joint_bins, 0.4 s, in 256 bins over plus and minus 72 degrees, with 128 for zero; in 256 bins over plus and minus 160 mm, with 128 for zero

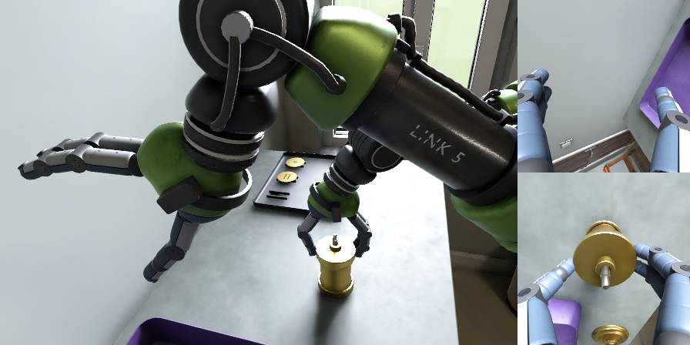R joints -30 9 78 -9 -49 -165, 527 19 105, -1 0 -100, -95 -32 1, 68, tips 0 -42 145, 12 43 146, -12 43 146. L joints 11 17 109 0 -103 0, 682 343 406, 87 18 -46, -45 -9 -89, 126, tips 0 75 145, 12 -74 147, -12 -74 147. Torso joints 805. Base. Camera 429 525 598, 37 -78 -51, -93 -36 -12

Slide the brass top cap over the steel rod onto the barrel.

122 133 121 91 110 195 108 128 128 128 128 128 128 128 128 128 128 128 128 128 128 128 255 128 128 128 128 128 128 128 128 128 128 128 128 128
